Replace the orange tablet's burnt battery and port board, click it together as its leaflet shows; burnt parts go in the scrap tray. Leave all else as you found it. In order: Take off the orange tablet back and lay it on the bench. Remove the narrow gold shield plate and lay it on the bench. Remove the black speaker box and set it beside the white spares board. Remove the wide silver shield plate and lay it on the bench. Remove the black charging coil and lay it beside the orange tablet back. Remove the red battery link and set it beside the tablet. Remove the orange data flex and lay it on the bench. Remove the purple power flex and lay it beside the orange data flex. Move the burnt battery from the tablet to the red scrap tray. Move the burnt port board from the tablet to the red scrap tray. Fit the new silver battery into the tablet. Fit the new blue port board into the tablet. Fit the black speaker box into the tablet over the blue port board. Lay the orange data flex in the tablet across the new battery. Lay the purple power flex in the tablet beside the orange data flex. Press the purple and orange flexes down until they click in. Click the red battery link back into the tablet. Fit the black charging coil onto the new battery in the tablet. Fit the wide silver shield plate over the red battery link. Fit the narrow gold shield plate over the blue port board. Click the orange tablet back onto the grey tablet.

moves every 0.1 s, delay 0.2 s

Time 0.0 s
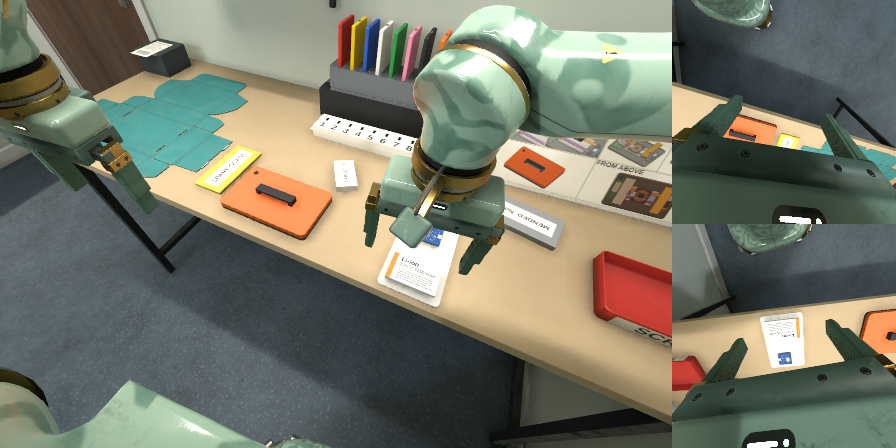C551 R526585302500600500406500535110e591523274 L427574317499600500406500535110e371514271 E520551

hold
R500496499e499494498 L500496499e504485496
R500489499e497482495 L499489498e511461490
R500480498501500500500e495472492 L499480498501500500500e516446488
R500474498e495468490 L500474498e517445489
R500474499e495469491 L500473499e515451491
R500478500e495474492 L500478501e511461495
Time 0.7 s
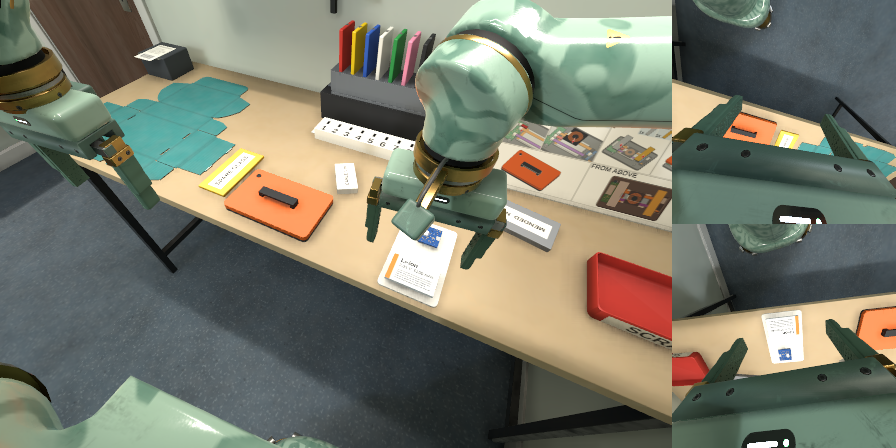C551 R527583304500600500407500536110e590519273 L427573319499600500406499535110e378500270 E520551

R500481501e495476494 L500481501e509467498
R500484501e495478494 L500483500e508469500
R500490500e496483496 L500488500500500500500e507474502
L500496500e506485502
R501500500499500500500
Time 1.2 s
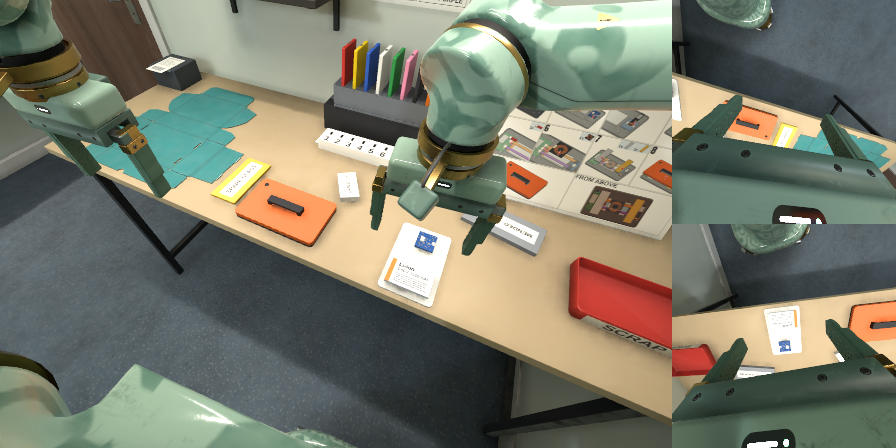C551 R529585309500600500407500536110e590517275 L429574324499600500406499535110e385493273 E520551

hold
hold
L500499499
L500499500
L500499502501500500500
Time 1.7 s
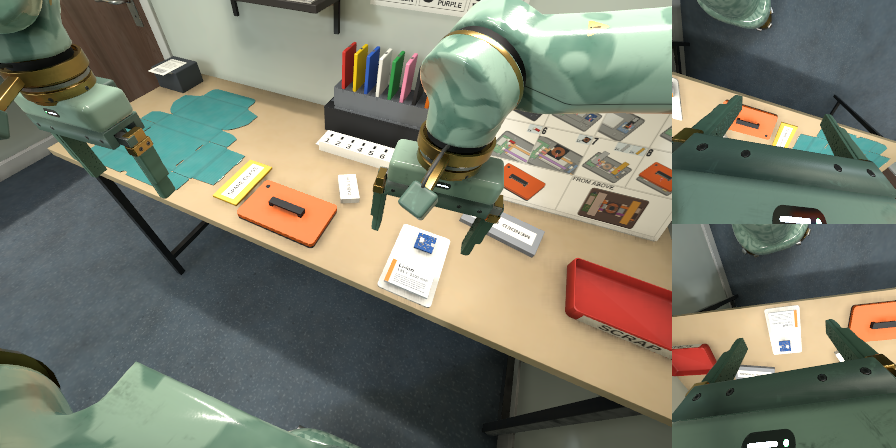C551 R529586309500600499407500536110e590517275 L429575324499600500406499535110e386492274 E520551

L500500504503499499500
L501500508505499498500
L501500512507499497500
L501499516509498496500
L502498519511498495500
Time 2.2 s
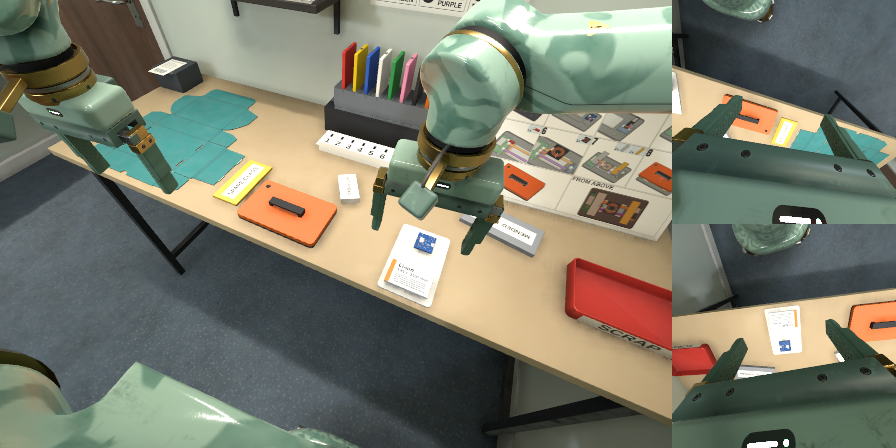C551 R529586309500600499407500536110e590517275 L430575328502600507406500534110e385494273 E520551

L503497523513498494500e492508495
L504495526516498493500e492509495
L506493528518498492500e490511495
L509489530519499490500e488514495
L511485531520500489500e488517496
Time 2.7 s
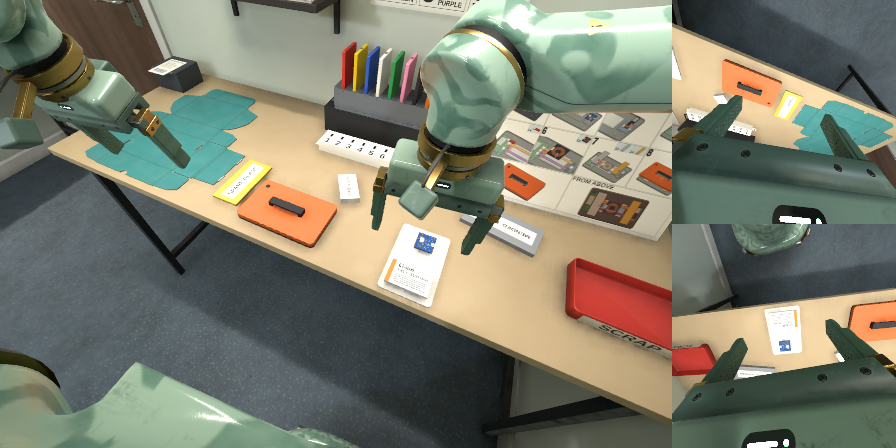C551 R529585309500600499407500536110e590517274 L432573341513594532405503531110e380499271 E520551

L514482531522502487500e488519496
L518477530523504486500e488519497
L520472527524505485500e488521498
L521467523524506484500e489522498
L523462519523507483500e489522498
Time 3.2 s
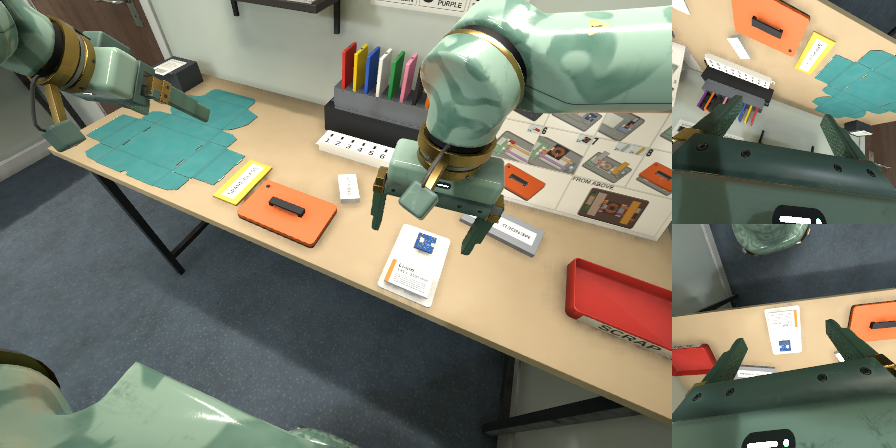C551 R529585309500600499407500535110e590517275 L439564356534572560408512537110e375507270 E520551

L525459512523509482500e490524500
L527458504523512482500e491525501
L530458495522516483500e493525503
L533460487520519484500e494526506
L534463478519522486500e495527508
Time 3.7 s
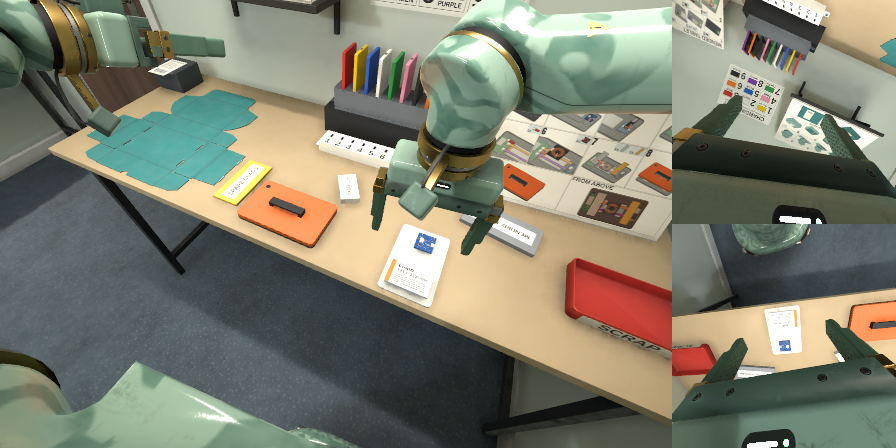C551 R529586309500600499407500536110e590517275 L453544362563528572422521559110e370518270 E520551

L534468468518525488500
L535476459516527491500e499525512
L534484453514529494500e501523514
L531494448512531499500e503521516
L527504445511532504500e504518517
